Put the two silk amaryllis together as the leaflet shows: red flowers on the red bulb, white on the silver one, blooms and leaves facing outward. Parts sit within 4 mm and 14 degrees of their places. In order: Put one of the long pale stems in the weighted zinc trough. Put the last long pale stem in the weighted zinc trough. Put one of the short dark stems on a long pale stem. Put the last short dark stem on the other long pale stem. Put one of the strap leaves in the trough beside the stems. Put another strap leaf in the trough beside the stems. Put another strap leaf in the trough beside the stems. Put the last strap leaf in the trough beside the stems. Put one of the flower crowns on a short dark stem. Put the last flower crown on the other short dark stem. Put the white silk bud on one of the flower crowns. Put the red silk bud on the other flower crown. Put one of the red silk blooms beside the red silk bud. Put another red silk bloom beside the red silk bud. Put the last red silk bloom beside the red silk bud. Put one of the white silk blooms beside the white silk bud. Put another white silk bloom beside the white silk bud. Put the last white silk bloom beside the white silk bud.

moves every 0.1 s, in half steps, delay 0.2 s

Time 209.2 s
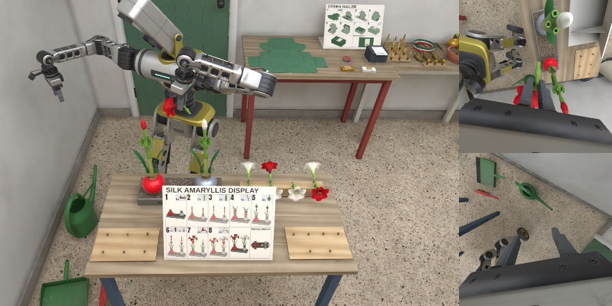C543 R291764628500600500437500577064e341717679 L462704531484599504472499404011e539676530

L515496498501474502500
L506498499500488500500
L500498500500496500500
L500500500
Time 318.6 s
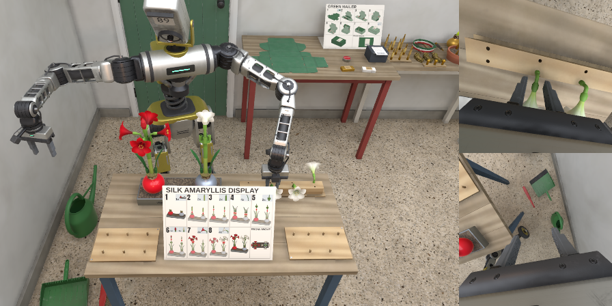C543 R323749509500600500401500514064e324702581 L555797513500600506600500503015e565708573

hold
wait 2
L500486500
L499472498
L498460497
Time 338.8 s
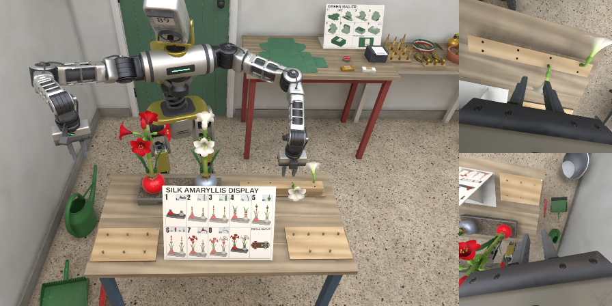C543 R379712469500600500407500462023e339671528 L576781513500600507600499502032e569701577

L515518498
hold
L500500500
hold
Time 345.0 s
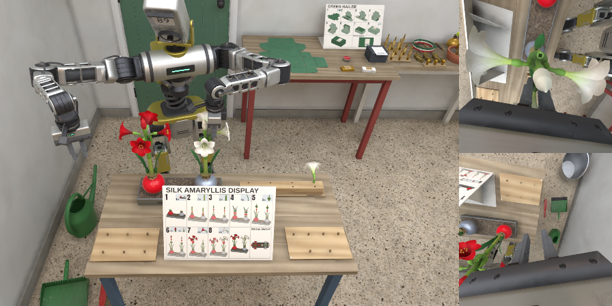C543 R379712469500600500408500462023e339671527 L491725516495600504497496600011e553677554

L516504500498500517500
L514504501501500513500
L509502500500500509500
hold
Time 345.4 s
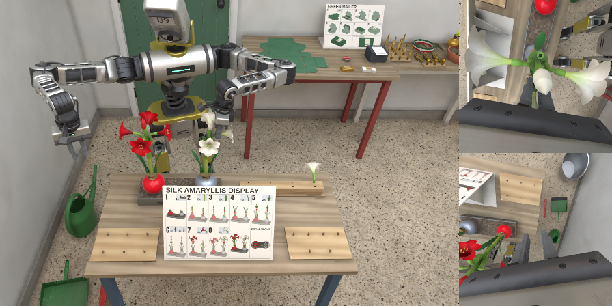C543 R379712469500600500408500462023e339671527 L495727516483599503498496600011e559681560

L500500500
hold
hold
hold
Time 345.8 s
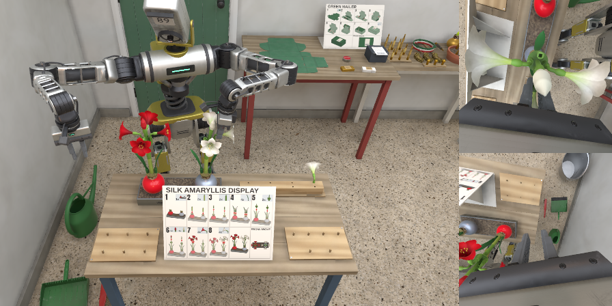C543 R379712469500600500407500462023e339671527 L495727516482598503498497600011e560681561

L500500500500500500526
hold
hold
hold
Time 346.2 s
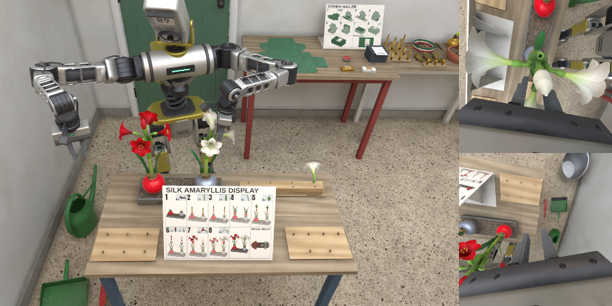C543 R379712469500600500407500462023e339671527 L495727516482598503498497600037e560681561

L502492499
L504476500e499482503
L507458501
L510444501
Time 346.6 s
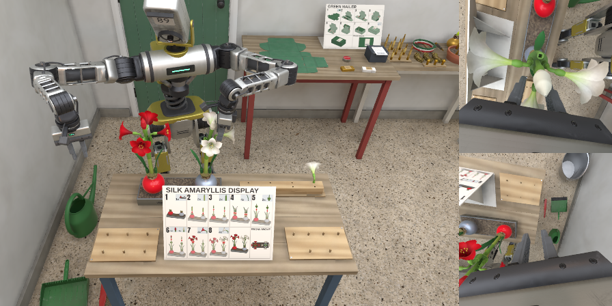C543 R379712469500600500408500462023e339671527 L496724516482598503498497600037e560680561

L512438500
L516442500
L533456502502494499500
L558474502501484497500
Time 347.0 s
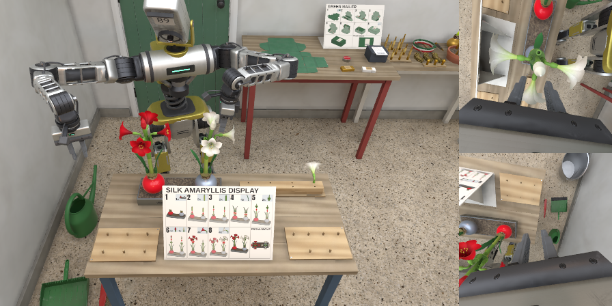C543 R379712469500600500408500462023e339671527 L498712516482598503498497600037e560674562

L584496503501468497494
L606520505498450497500
L613542510500438496500
L612558511502434495500e540522581
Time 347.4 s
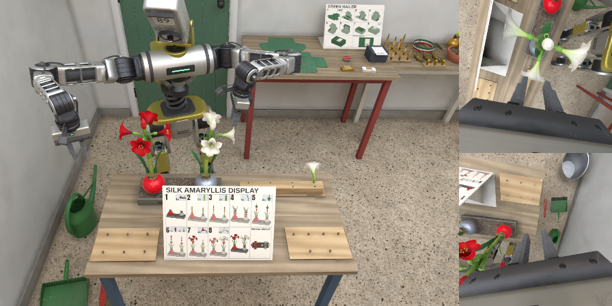C543 R379712469500600500408500462023e339671527 L515711517484599499475497597031e567675573

L605572512502434495500
L599578513502438495500
L596584515502444495500
L594588516502450495500
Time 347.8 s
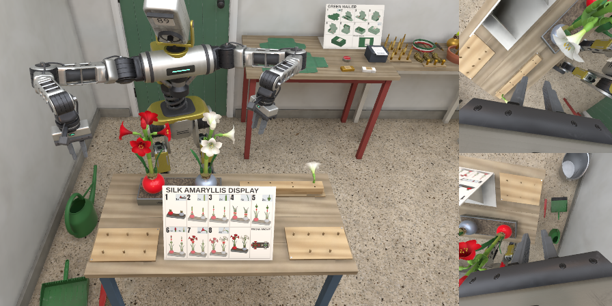C543 R379712469500600500407500462023e340672527 L538725520489599493433498574031e574681588

L593588515503454496500
L593588515501458497500
L593588515501462497500
L593586515501466497500
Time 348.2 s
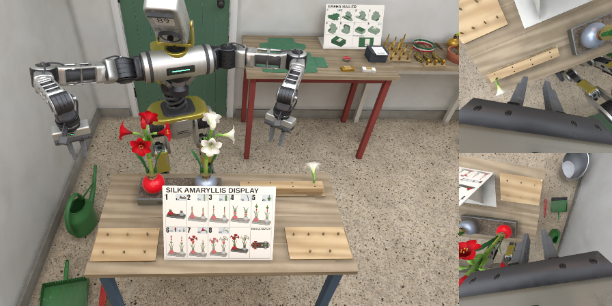C543 R379712469500600500407500462023e340672527 L558744523494600492412498547031e576688598

L595586514501468497500e501514511
L595584514502468499500
L596582513502470499500
L596584513501472497500
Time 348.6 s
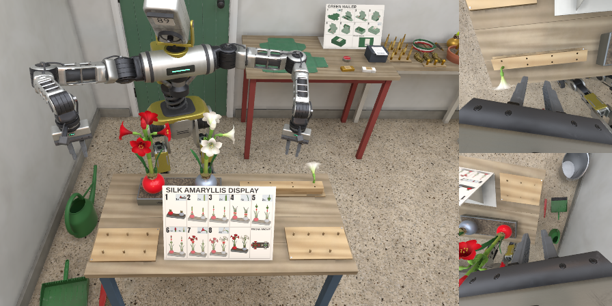C543 R379712469500600500408500462023e339671527 L580765527497600493402499520031e577692601

L591578511501474497500
L583570509502476499500
L567558506502480499500
L548544503499488498500
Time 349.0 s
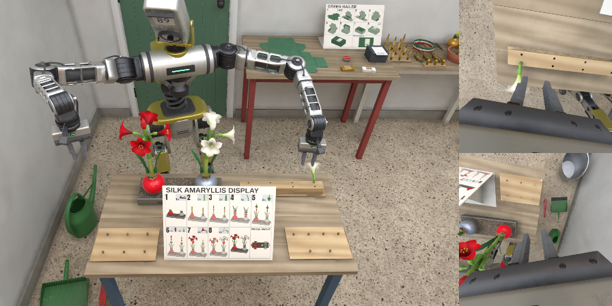C543 R379712469500600500407500462023e339672527 L599781530499600494400499502031e576698596

L525524500499494498500
L510510497
hold
L500500500
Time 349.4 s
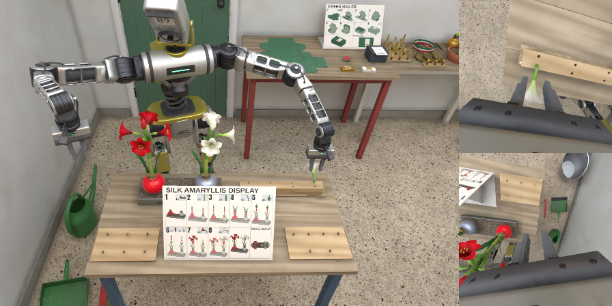C543 R379712469500600500407500462023e339672527 L604786530500600494400500497031e574701592

hold
L500506500
L499518498
L499530498
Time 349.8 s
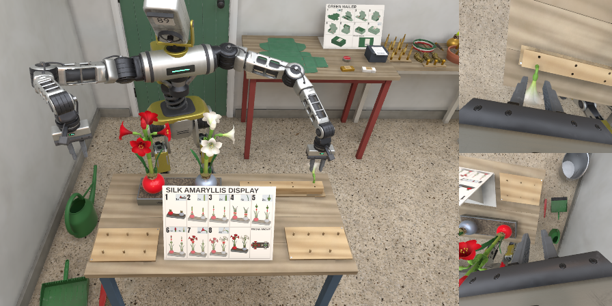C543 R379712469500600500407500462023e339672527 L604786530500600494400500497031e574702592

L500536496
L501534497
L499530498
L500522500
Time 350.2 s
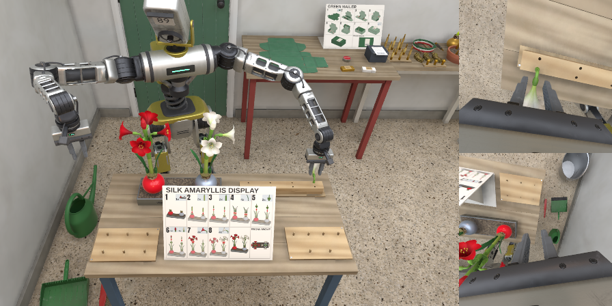C543 R379712469500600500407500462023e339672527 L604794530500600494400500497031e573705589

L499516498
L502510499
hold
hold
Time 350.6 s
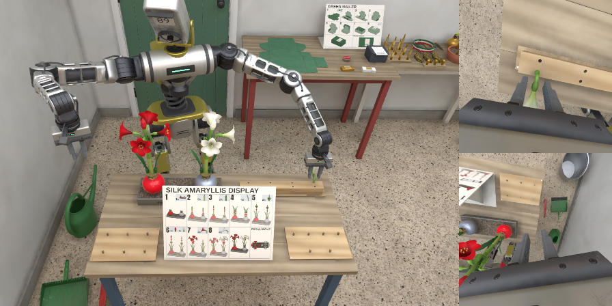C543 R379712469500600500408500462023e339672527 L604797529500600494400500497031e572708587

hold
L500498500500500500468
hold
hold
hold
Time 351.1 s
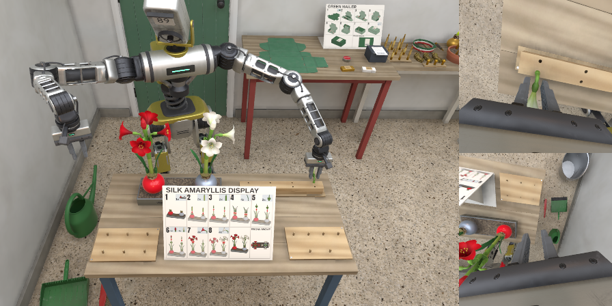C543 R379712469500600500407500462023e339672527 L604797529500600494400500497011e572708587

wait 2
L500486500e504484503
L499472503
L499464503500506500500
L497462502500516500500
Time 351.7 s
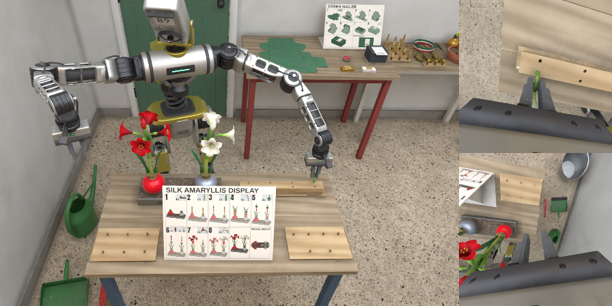C543 R379712468500600500408500462023e339671527 L604794529501600494400500497011e573705588

L487456498497534499500
L476448493495552496500
L464436488493564492500
L451424486492570490500
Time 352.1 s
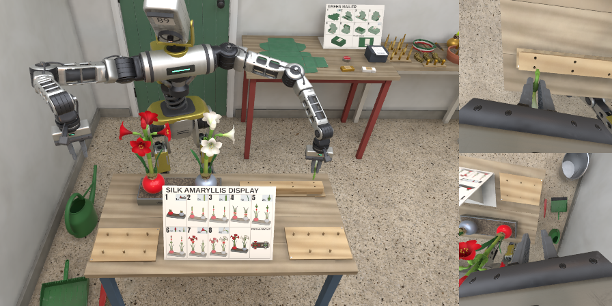C543 R379712469500600500408500462023e339671527 L602784529500600492402502521011e575700594

L441416485492574490500
L434410484492574490500
L430408486493572488500
L427408488495570487500e504470520
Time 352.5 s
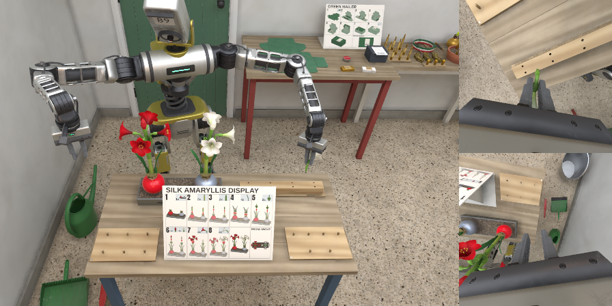C543 R379712469500600500407500462023e339671527 L590767526502599485427512567011e577694603

L422406488498570488500
L420404487498570488500
L417404487499570487500
L416406489502568487500
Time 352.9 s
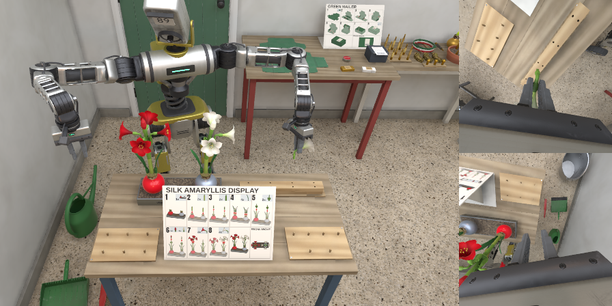C543 R379712469500600500407500462023e340672527 L574746523504598480472520594011e577688606

L415408490502568487500
L415410490500570488500
L412412490500570488500
L410414491499570489500e489464451
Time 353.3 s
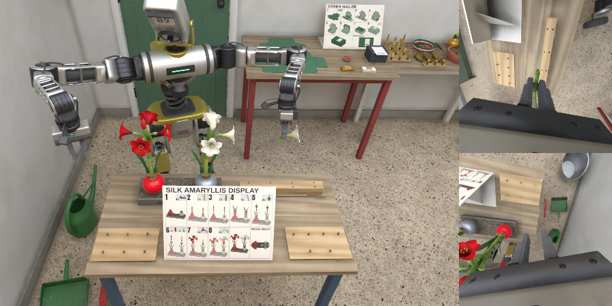C543 R379712469500600500407500462023e340672527 L553724521503598478530520593011e576684601

L410418491498570488500e487460452
L410422491496572489500e483460450
L408428492496572489500
L409432493496572489500
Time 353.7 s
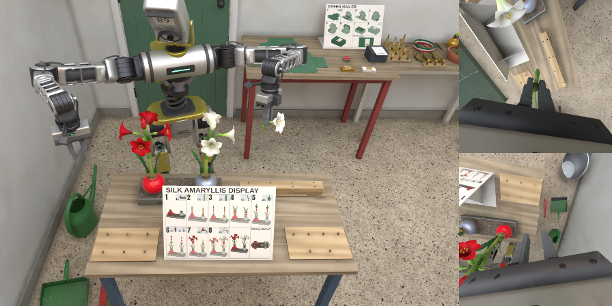C543 R379712469500600500408500462023e339671527 L534707519500597476575516564011e574676590

L408438494495572491500
L407444493495574491500
L407454493493574492500e467468450
L409462493493574492500
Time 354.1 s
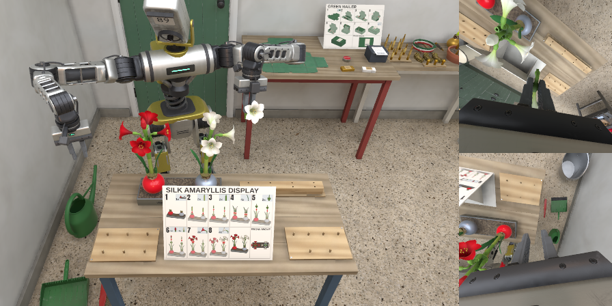C543 R379712469500600500407500462023e339671527 L517695518494596474597512522011e568669578

L412470494493574492500
L416482494493576492500
L419494495495576491500
L423506497497574490500
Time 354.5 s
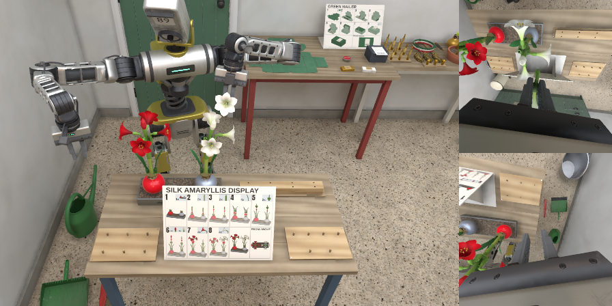C543 R379712469500600500407500462023e339671527 L496689516485596476592504461011e560664567

L426520498501574490500
L432532497503574489500e457510451
L439546497503574489500e459516454
L447560500504574491500
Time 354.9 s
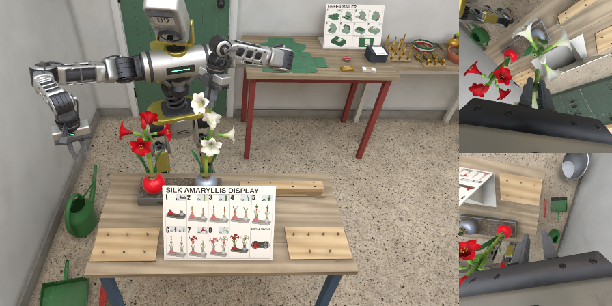C543 R379712469500600500408500462023e339671527 L480693515482597486558499418011e551666556

L459568500505568493500
L471568498503560494500
L484558500503546496500
L493542499502532499500
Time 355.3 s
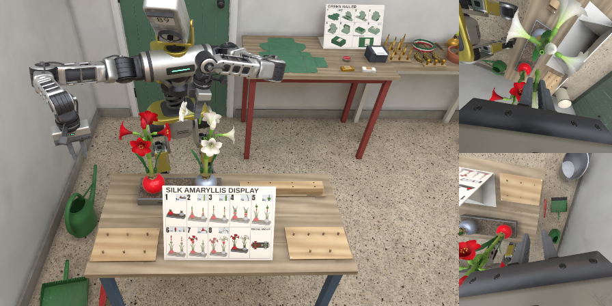C543 R379712468500600500408500462023e339671527 L472707515484599498514500401011e544673547

L498522501500518500500
hold
hold
hold
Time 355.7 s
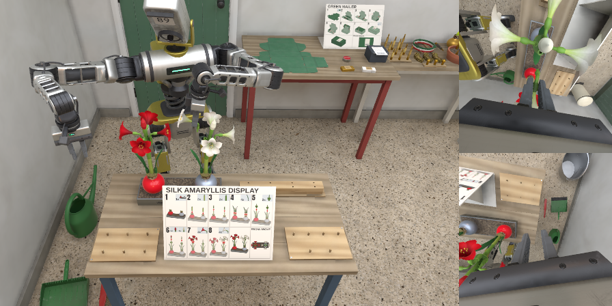C543 R379712469500600500408500462023e339671527 L472712515484599500502500400011e543677546

hold
L513504499
L526510502
L535518501
L533520502501500502500
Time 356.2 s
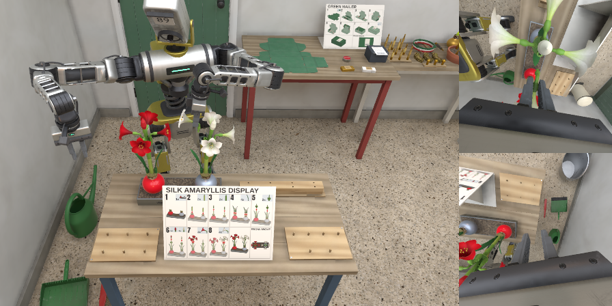C543 R379712469500600500407500462023e339671527 L475713515484599500503500400011e545678547

L526522502
L514524501
L504524500
L497524499e504504503
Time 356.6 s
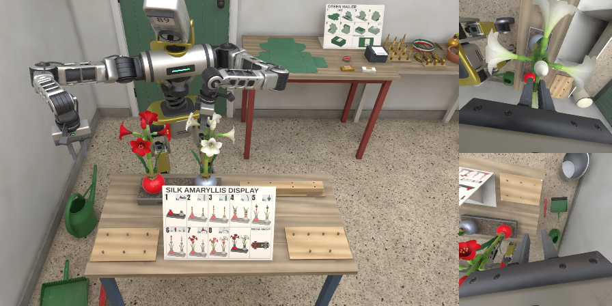C543 R379712469500600500407500462023e339671527 L480718516483599500503501400011e550682550

L496524500
L497522499
L497518495504500500500
L498510488510500501500
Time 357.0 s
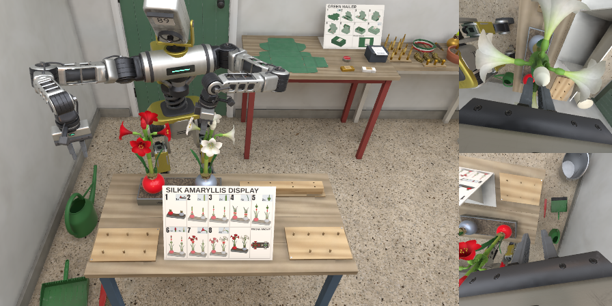C543 R379712469500600500407500462023e339671527 L479723515483599500503501400011e550683550

L499504482514502501500
L500502479516502500500
L499502482516502500500
L498502485513502499500
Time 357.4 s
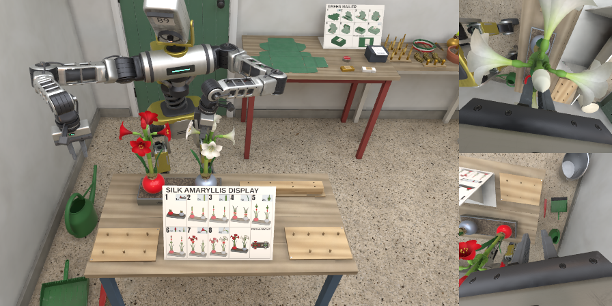C543 R379712469500600500407500462023e339671527 L479724512483598510502510401011e547684547

L495502496504500495500
L489502509494500490500
L485500515489500488500
L484500513489500488500
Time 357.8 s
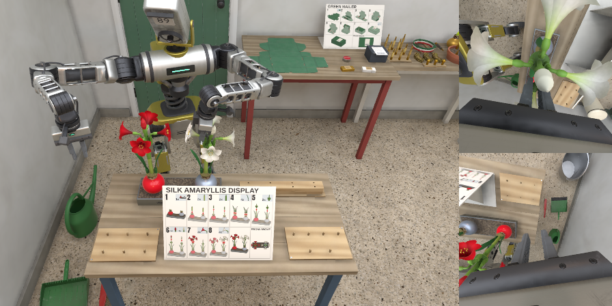C543 R379712468500600500408500462023e339671527 L478724511486598514502514401011e543684545

L484502513489500488500
L485504515488500486500
L487504514488500486500
L486504512489500488500
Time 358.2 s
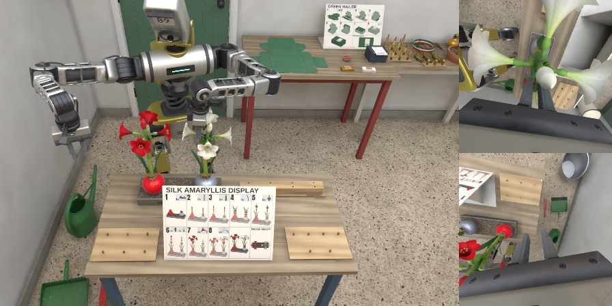C543 R379712469500600500407500462023e339671527 L475725514496600505503505400011e541681544

L486504512489500488500
L485502515489500488500
L486502512490500490500
L490502508492500490500
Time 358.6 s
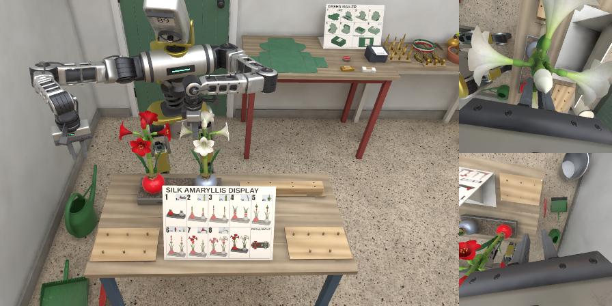C543 R379712469500600500408500462023e339671527 L472725517506600495503495400011e537678542

L501500497503500496500
L510498490511500503500
L514498488513500507500
L512498489509500504500
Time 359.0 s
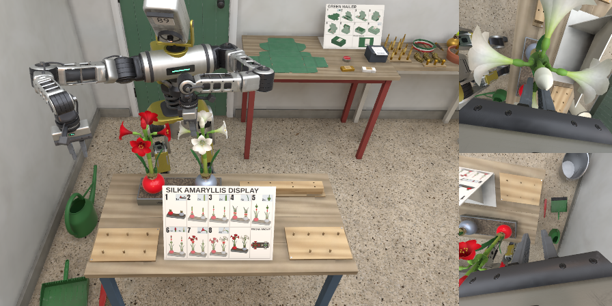C543 R379712469500600500408500462023e339671527 L472725517507600498503498400011e536678541

L505498493
hold
L500500500
hold
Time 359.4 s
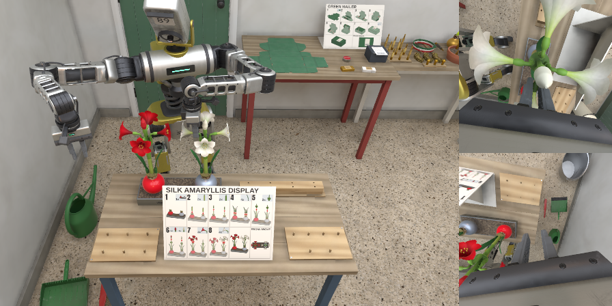C543 R379712469500600500408500462023e339671527 L473725515506600501503501400011e536679542

hold
hold
L500500500500500500526
hold
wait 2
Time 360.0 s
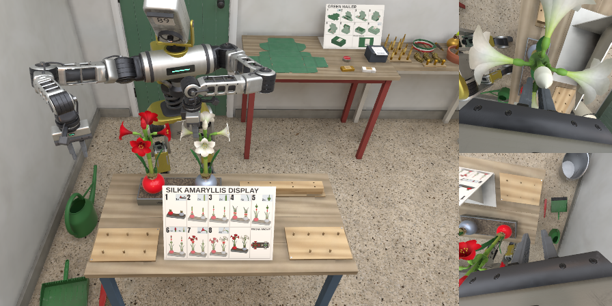C543 R379712469500600500407500462023e339671527 L473725515506600501503501400037e537679542

L500496500
L500484500
L497470499e497478502
L497454499e494458506
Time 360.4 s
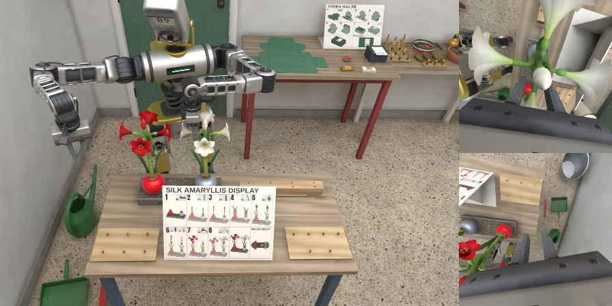C543 R379712469500600500407500462023e339671527 L473724515506600501503501400037e536678542

L497444499502500499500e491444509
L496438500e489450509
L497436499500498500500e490454510
L502426499499498503500e495442519
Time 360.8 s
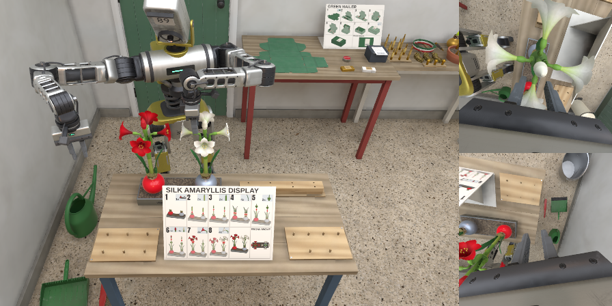C543 R379712469500600500407500462023e339671527 L473713515506600502503502400037e535668543

L505414497499496503500e493436524
L509400495498494505500e492430532
L512394493498494505500e489426538
L512400493498494505500e486432537
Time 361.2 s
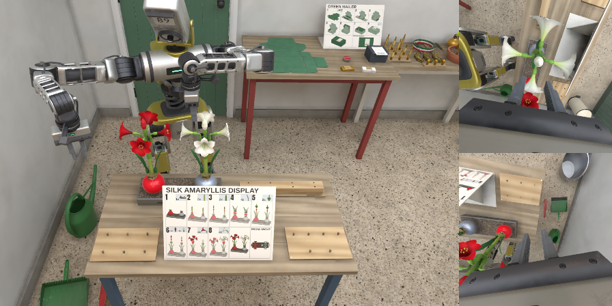C543 R379712469500600500408500462023e339671527 L473695515504600501505501400037e533655548

L511416496499494503500e484446532
L509438495499496503500e485458527
L504458495499498503500e489474517
L503480498
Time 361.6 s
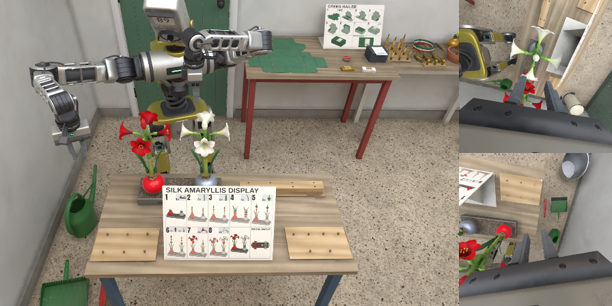C543 R379712469500600500408500462023e339671527 L476678514501600500509500400037e530643555

hold
hold
hold
hold
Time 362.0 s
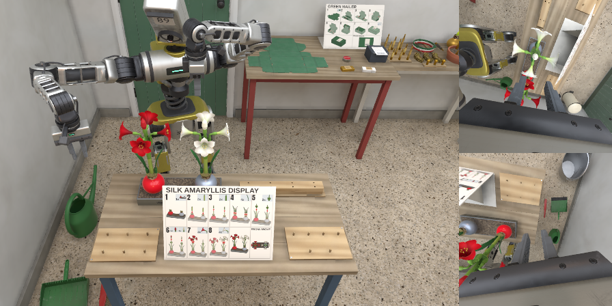C543 R379712469500600500408500462023e339671527 L476674513500600500510500400037e529642556

hold
hold
hold
hold
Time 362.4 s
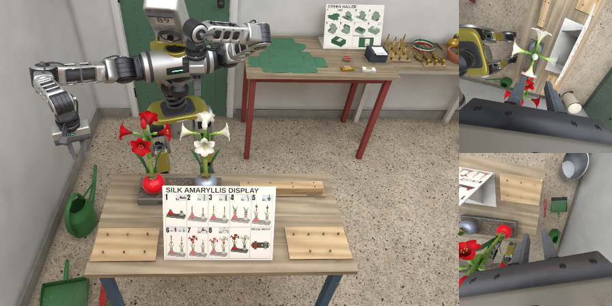C543 R379712469500600500407500462023e339671527 L476674513500600500510500400037e529642556

hold
hold
hold
hold
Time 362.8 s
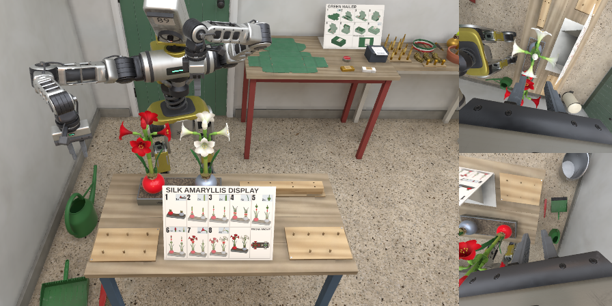C543 R379712469500600500407500462023e339671527 L476674513500600500510500400037e529642556

done
